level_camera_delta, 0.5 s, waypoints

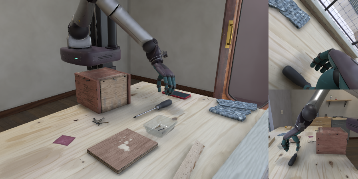R 150 336 961, -10 99 -10, 73 1 -69, 46, tips 15 16 124, 21 77 126, 4 78 126, -13 78 121, -28 80 109. Camera 422, 0 32 95, 100 0 0

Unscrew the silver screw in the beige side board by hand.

R500497500500500500506t500488501i498513501m500480487r501487496l501494500
